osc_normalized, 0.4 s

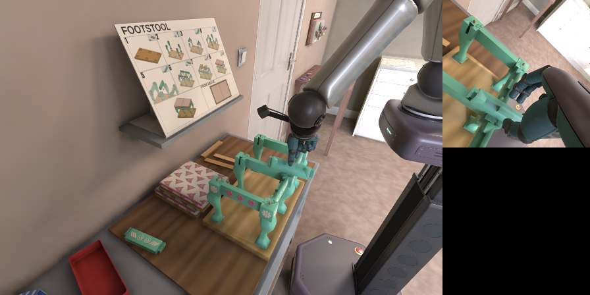R 400 196 266, 0 -1 -100, -11 -99 1, 32, tips 15 23 124, 24 71 125, 6 71 125, -10 40 66, -22 39 60. Base. Camera 411 785 659, 30 -78 -55, -93 -36 1

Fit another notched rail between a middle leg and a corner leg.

[-0.001, -0.013, -0.084, 0.028, 0.000, -0.028, 0.33, 0.000, 0.000, 0.000, 0.000, 0.000, 0.000, 0.000, 0.000, 0.000, 0.000, 0.000, 0.000, 0.000, 0.000, 0.000, 0.000, 0.000, 0.000]
